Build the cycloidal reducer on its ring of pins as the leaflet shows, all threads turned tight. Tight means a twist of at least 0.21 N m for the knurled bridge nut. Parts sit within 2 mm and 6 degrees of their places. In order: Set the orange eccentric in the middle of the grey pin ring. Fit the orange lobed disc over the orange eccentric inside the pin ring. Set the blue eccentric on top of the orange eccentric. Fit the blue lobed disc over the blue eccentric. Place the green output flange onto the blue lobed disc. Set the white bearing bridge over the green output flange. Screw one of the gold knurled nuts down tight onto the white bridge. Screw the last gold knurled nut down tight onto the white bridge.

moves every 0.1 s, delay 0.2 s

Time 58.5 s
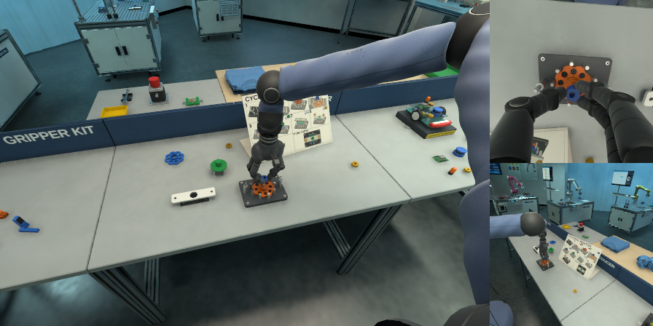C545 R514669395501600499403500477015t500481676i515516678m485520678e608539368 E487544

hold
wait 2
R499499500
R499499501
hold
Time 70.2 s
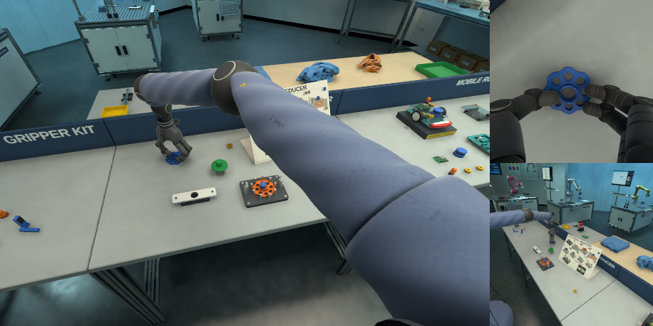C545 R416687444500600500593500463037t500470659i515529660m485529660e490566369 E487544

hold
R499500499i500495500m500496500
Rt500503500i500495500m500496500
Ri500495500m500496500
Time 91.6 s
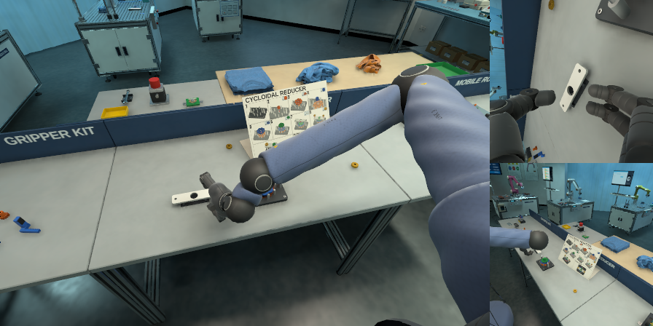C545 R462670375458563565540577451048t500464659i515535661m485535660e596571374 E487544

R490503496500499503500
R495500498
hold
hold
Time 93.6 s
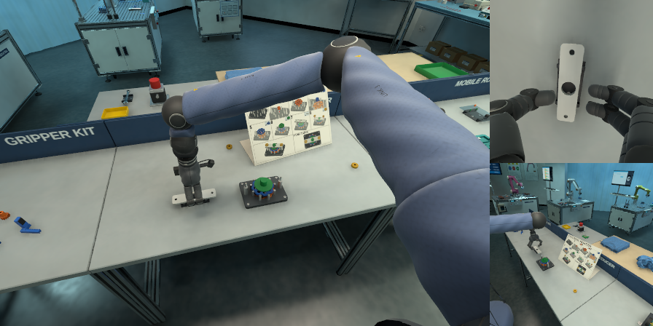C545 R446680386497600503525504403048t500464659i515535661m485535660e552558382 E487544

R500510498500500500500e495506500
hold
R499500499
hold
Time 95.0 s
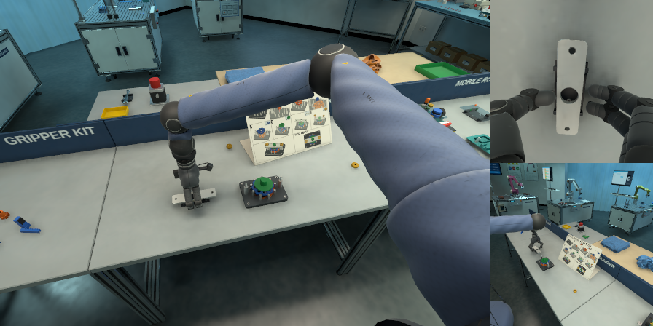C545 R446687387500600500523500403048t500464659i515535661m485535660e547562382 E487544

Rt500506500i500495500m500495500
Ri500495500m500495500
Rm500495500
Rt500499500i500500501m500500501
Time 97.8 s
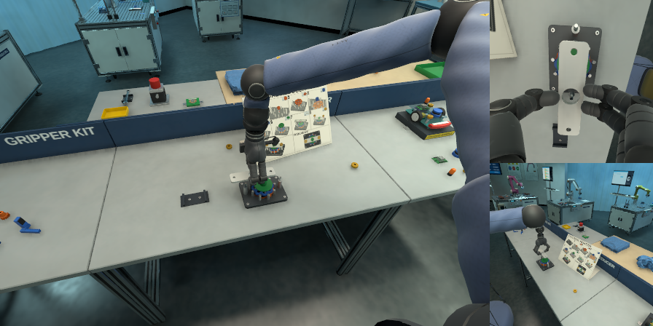C545 R505663394499600500522500403034t500471659i515527660m485527660e601535370 E487544

R508507500e507506498
R504503499
hold
hold
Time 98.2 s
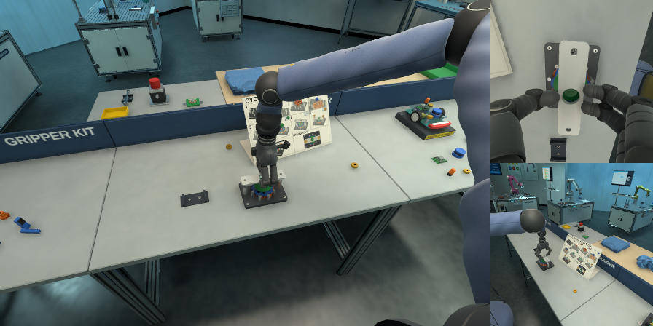C545 R513669395500600500522500403034t500471659i515527660m485527660e607538368 E487544

hold
hold
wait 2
R498498499
hold
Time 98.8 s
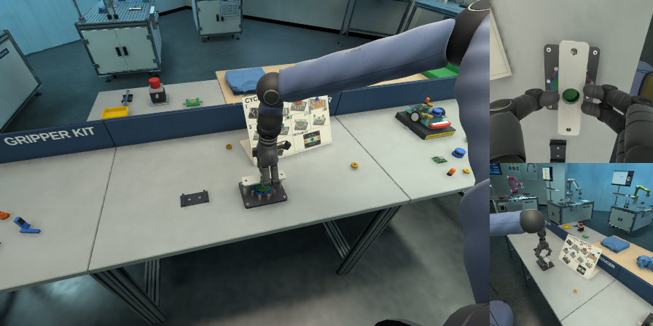C545 R513669395500600500522500403034t500471659i515527660m485527660e607538368 E487544

hold
hold
R500499499
R500500500500499500500
R500501500
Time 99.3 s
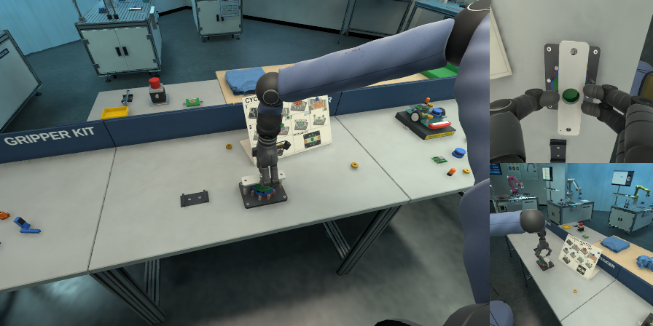C545 R513669395500600500522500403034t500471659i515527660m485527660e607537368 E487544

R499502500
R499503499
R499503499
R499504499
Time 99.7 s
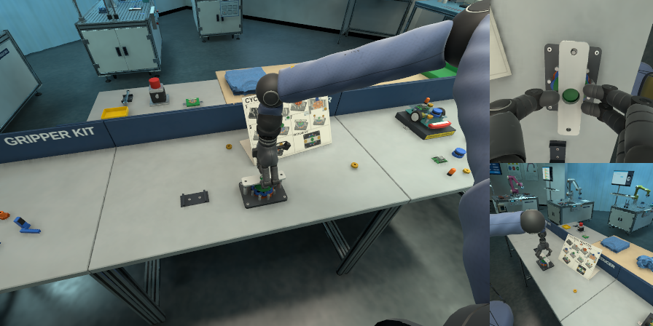C545 R513670395500600500523500403034t500471659i515527660m485527660e607538368 E487544

R499504499
R499504498
R499503498
R499503499
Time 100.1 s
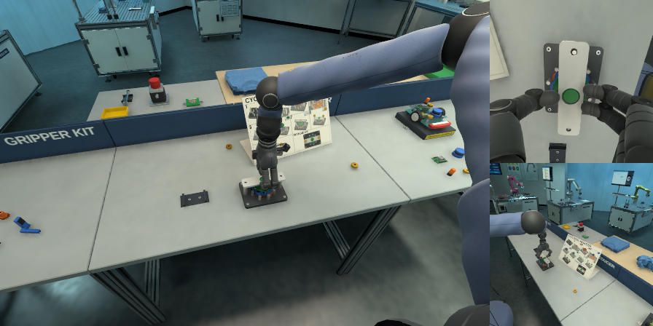C545 R513673395500600500523500403034t500471659i515527660m485527660e607540369 E487544

R500503499
R500504498
R499504498
R499503499
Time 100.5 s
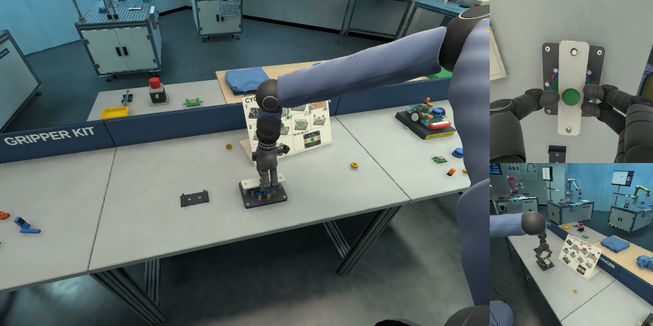C545 R513675395500600500523500403034t500471659i515527660m485527660e606541369 E487544

R499503499
hold
R500500499
R500498499
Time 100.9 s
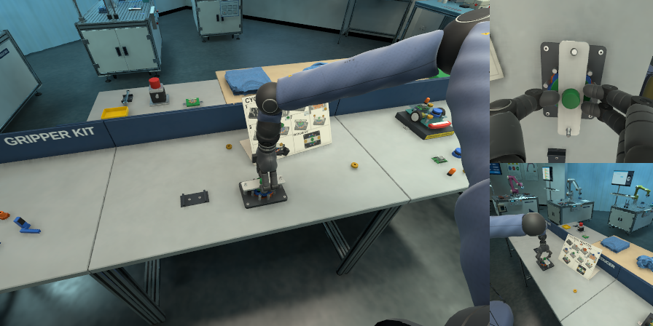C545 R513677395500600500523500403034t500470659i515527660m485527660e606542369 E487544

hold
R499499499
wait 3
Rt500505498i500497499m500496499
R499500499t500501500i500499500m500499500
Rt500498500i500501500m500501500
Rt500497500i500503500m500503500
Rt500495500i500505500m500505500
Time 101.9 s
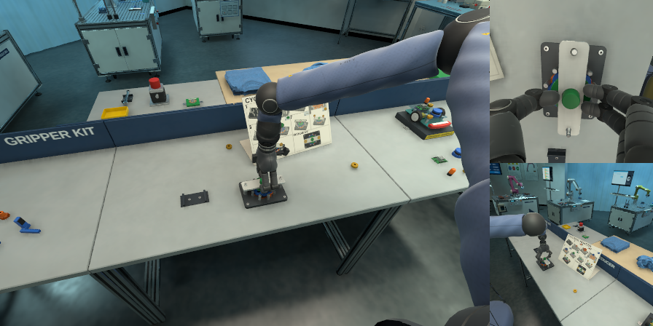C545 R513677396500600500523500403034t500470659i515527660m485527660e606542369 E487544

Ri500505500m500505500
R500496498
R500493498
R499486499
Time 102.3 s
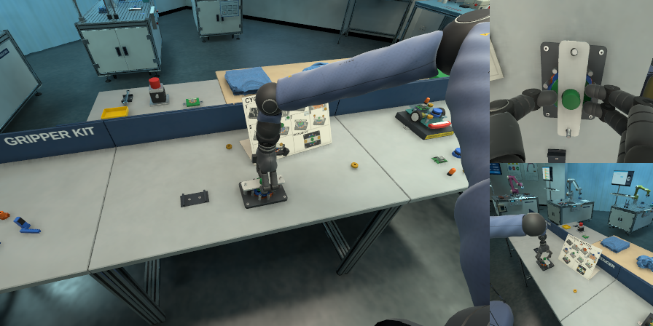C545 R513677395500600500523500403042t500466659i515531660m485531660e606543369 E487544

R500479499501500500500
R506470500505498500500t500501500
R515466501510496499500
R532473504519491497500e535483479
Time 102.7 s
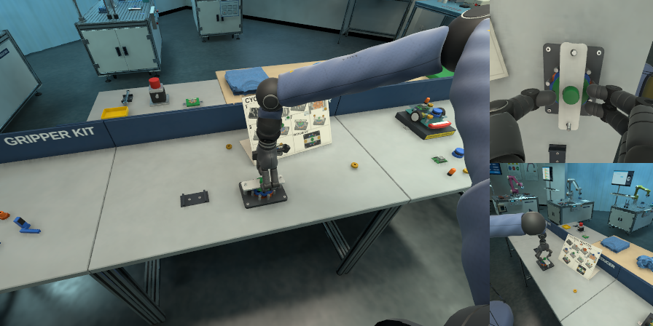C545 R513672395500600500523500403044t500465659i515532660m485532660e607540368 E487544

R547484506528487496500e548493471
R553493507532486495500e554506467
R553498507532487493500e554518466
R550502507528488491500e551524465
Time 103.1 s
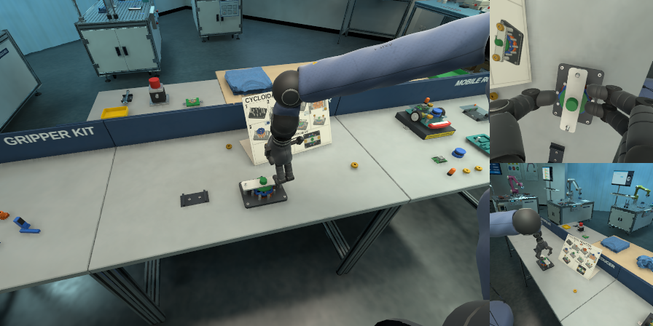C545 R526662398501596526535524410044t500466659i515532660m485532660e622533360 E487544

R544503506522490490500e546525465
R540504506519492490500e545527462
R539505507516493490500e546526459
R541507506511493488500
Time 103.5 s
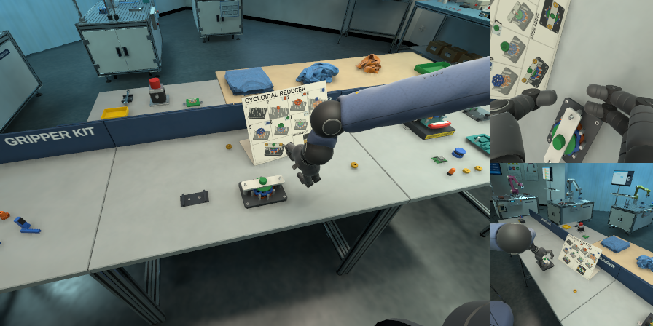C545 R546662403502579561554550433044t500466659i515532660m485532660e642541346 E487544

R541508507508494487500
R544510508506494486500
R550513510503493483500e532514457
R556515512501493481500e527510461
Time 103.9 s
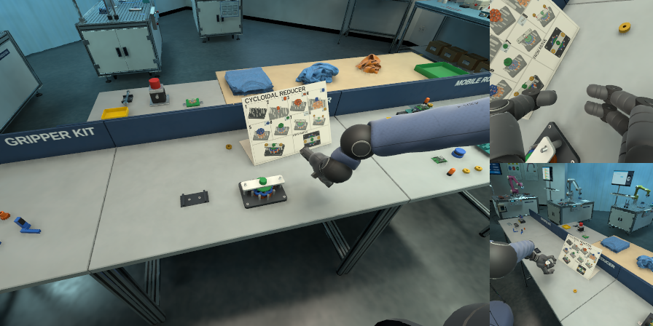C545 R564665407508567574569550448044t500466659i515532660m485532660e657550331 E487544

R557516513500493480500e521507468
R557516512499493480500e519509470
R554515512499494481500e519518469
R547513510499495484500e516522470
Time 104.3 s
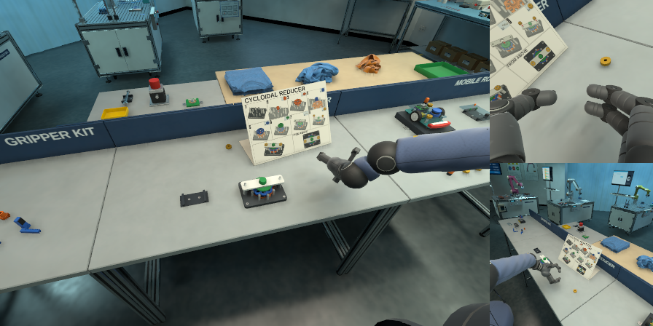C545 R586671412517562577585530457044t500466659i515532660m485532660e668554316 E487544

R539511507499496486500e513518477
R530507506499497489500e506513485
R520505504499498492500e505507492
R511502502500498496500e502504494
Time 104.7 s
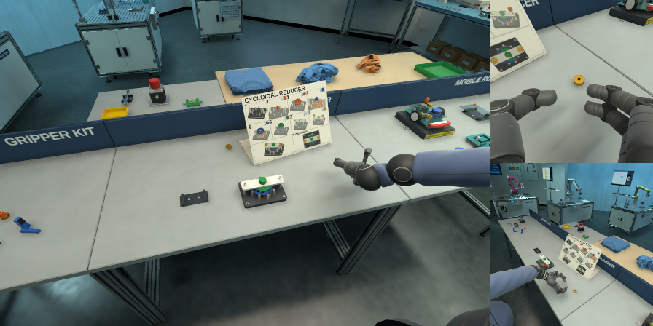C545 R607677417526559577593508463044t500466659i515532660m485532660e674561304 E487544

R505500500500499498500e502501497
Re501501499
hold
hold
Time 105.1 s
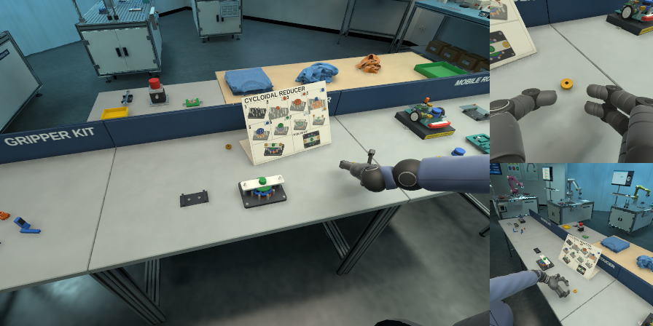C545 R614679418528558577594500466044t500466659i515532660m485532660e675563302 E487544

R499498502496500502500t500502500i500499500m500499500
R499498505491500504500t500504498i500498499m500498499
R500496507487500505500t500504500i500497500m500496500
R501496509483500506500t500502499i500498499m500498499
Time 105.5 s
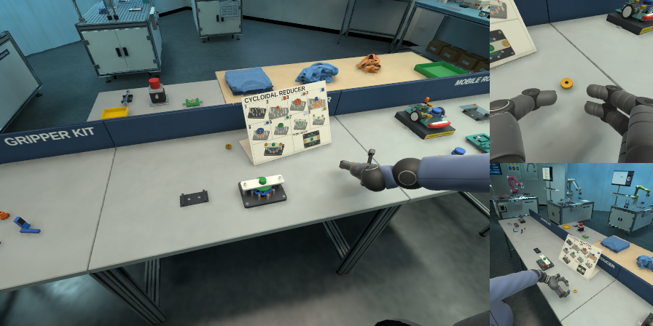C545 R613679419528559576594500466043t500467659i515532660m485532660e675562302 E487544

R503496510480500507500t500504499i500497499m500497499
R503496512477501508500t500499500i500499500m500499500
R504496515472501509500t500502500i500498500m500497500e481495534
R504497517468500510500t500498501i500501501m500501501e474497543
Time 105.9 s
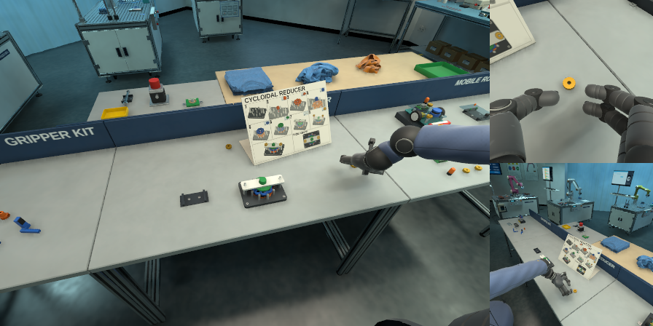C545 R614679422521577561594501467036t500470658i515530659m485529659e673559306 E487544

R503502517467500511500t500502500i500498500m500498500e467497552
R502505517469501510500t500500501i500499500m500500501
R501510513476501508500t500501500m500498500
R500516507486500505500m500500501
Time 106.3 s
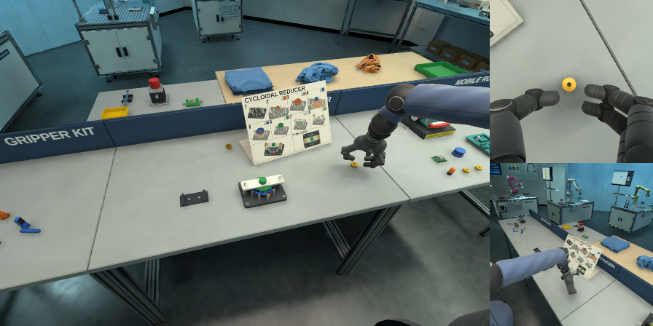C545 R616680428508597524594501466035t500471658i515529660m485528660e663557322 E487544

R500518501494500502500m500501500
R500513498m500501500
R499506498t500499500
R500501499
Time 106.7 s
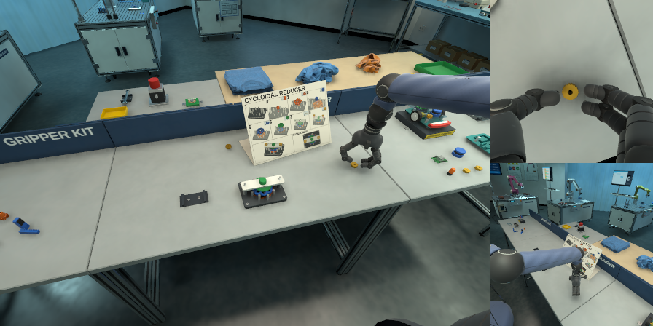C545 R616687431499600500594501466033t500472659i515528660m485527660e653559335 E487544

hold
hold
hold
hold
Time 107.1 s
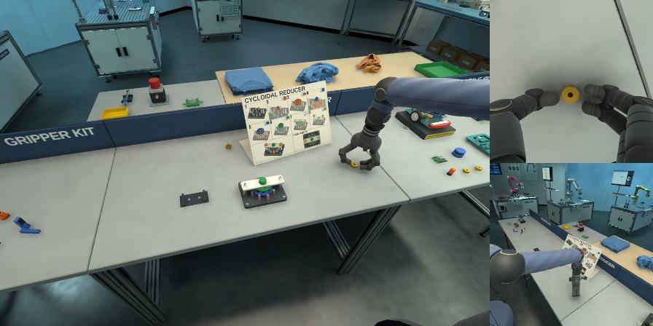C545 R616689431499600500594500466034t500471659i515528660m485528660e652560337 E487544

hold
hold
R500498498
hold
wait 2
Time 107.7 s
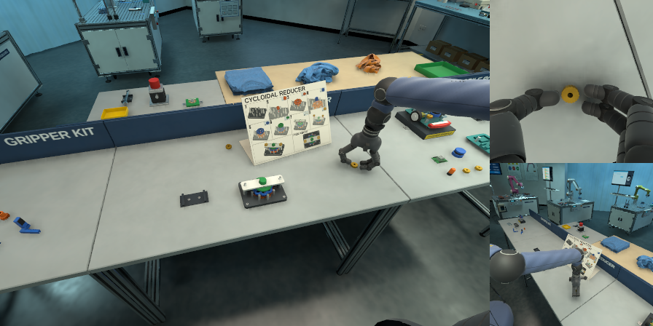C545 R616689431500600500594500466035t500471659i515528660m485528660e652560337 E487544

R500498500t500505500i500496501m500495500
R500499500
R500499500i500495500m500495500
Rt500499500i500495500m500495500
Rt500497500i500495500m500495500
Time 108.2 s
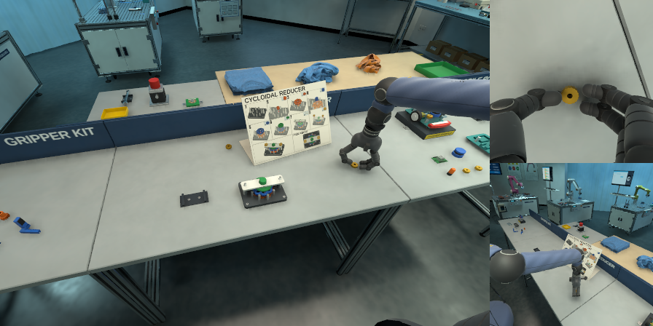C545 R617689431499600500594500466027t500475659i515525660m485524660e652560337 E487544

Ri500495500m500495500
Ri500495500m500495500
Ri500495500m500495500
Ri500495500m500495500
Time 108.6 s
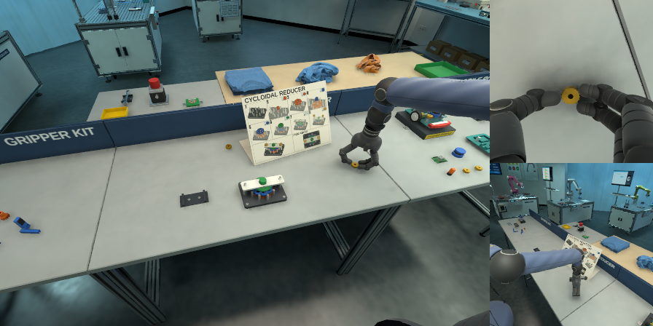C545 R617689431499600500594500466024t500472659i515519660m485519660e652560337 E487544

Ri500495500m500495500
Ri500495500m500495500
Rt500504499i500499499m500499499
Rt500507498i500499498m500499498
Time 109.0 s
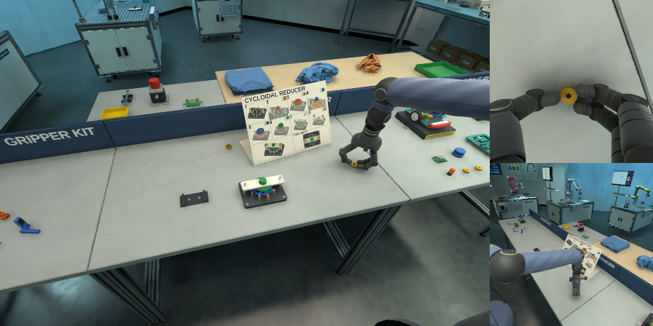C545 R617689431500600500594500466020t500472659i515514661m485513661e652560337 E487544

Rt500510497i500497497m500497497
Ri500495497m500495497
R499497498m500494497
R499488498i500493497
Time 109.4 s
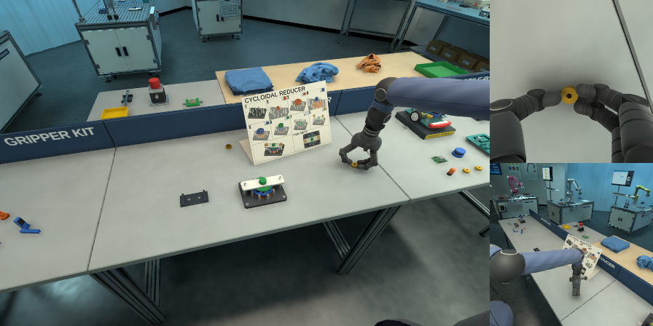C545 R617689431499600500594500466019t500474659i515516661m485515661e652560337 E487544

R499477499
R499464499
R496456498500499499500
R484452493500493499500
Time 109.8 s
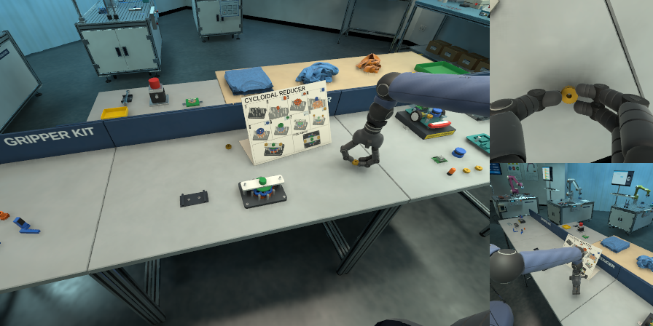C545 R617683431500600500594500466019t500474659i515515661m485515661e653558335 E487544

R469455488500485500500e498484501
R454468483499477500500e494486506
R443482479499473500500e491491510
R439493477499471500500e487496514
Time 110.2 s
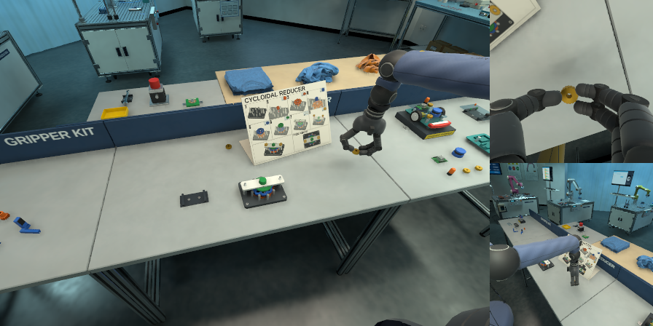C545 R608665428500600501598500480019t500474659i515515661m485515661e655552333 E487544

R438496477499470500500e485497516
R438497477499470500500e483498518
R438496477500470500500e481497519
R439496476500470501500e478491520
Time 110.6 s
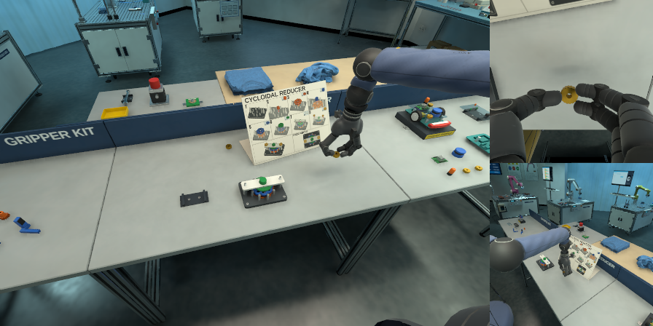C545 R583662419500600500597499523019t500474659i515515661m485515661e651548338 E487544

R439497476499470501500e470475524
R438496477499470501500e465470526
R439497477500472500500e465479525
R445501478500476500500
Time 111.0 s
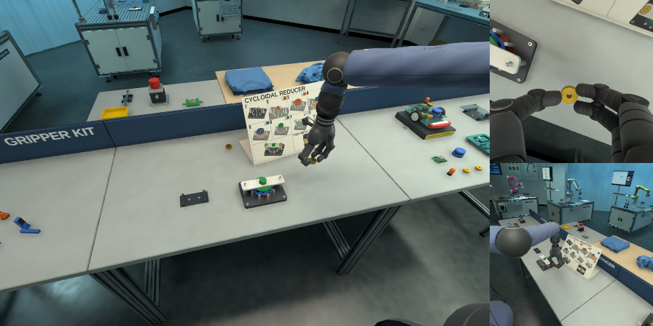C545 R557662410500600500578500562019t500474659i515515661m485515661e641542347 E487544

R453505481500480501500
R464510486499488501500
R474514490499495501500
R484512493500498501500
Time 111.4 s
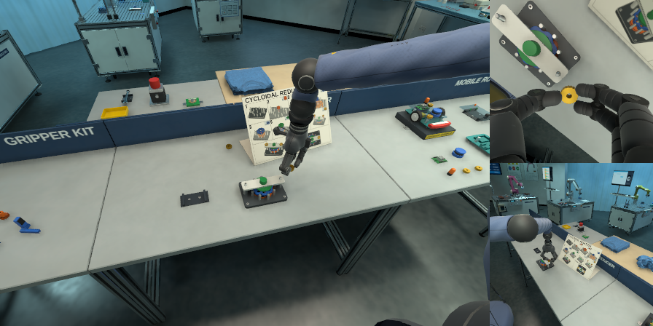C545 R536663402500600500553499585019t500474659i515515661m485515661e628536357 E487544

R490507495
hold
R498500498
hold
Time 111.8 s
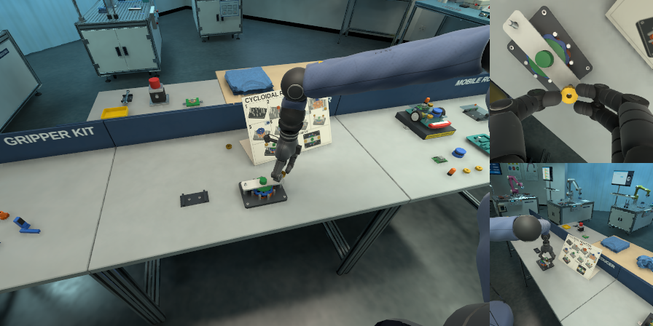C545 R530668399500600500551500586019t500474659i515515661m485515661e622539360 E487544

hold
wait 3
R499498500
hold
hold
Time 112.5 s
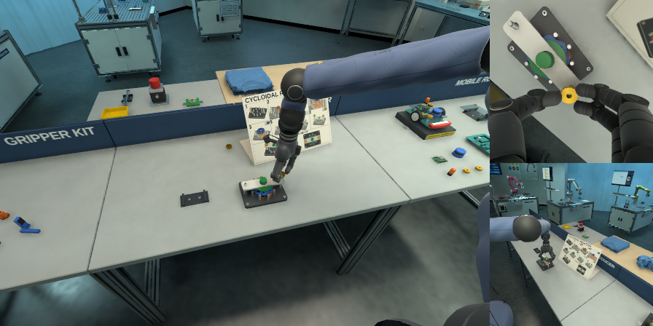C545 R530668399500600500551500586019t500474659i515515661m485515661e622540361 E487544

hold
R500499499
R500500500
R500501500
R500502499
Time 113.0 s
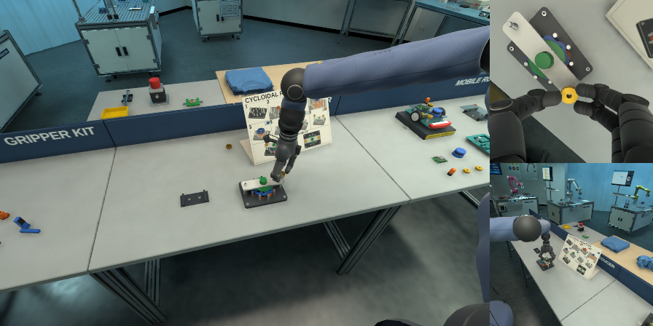C545 R530668400500600500551500586019t500474659i515515661m485515661e622540361 E487544

R499503499
R499503499
R499502499
R500503499
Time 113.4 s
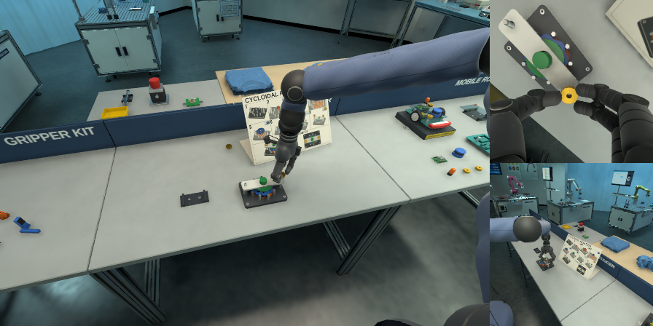C545 R530670400499600500551500586019t500474659i515515661m485515661e621541361 E487544

R500505499
R500504499
R500502498
hold
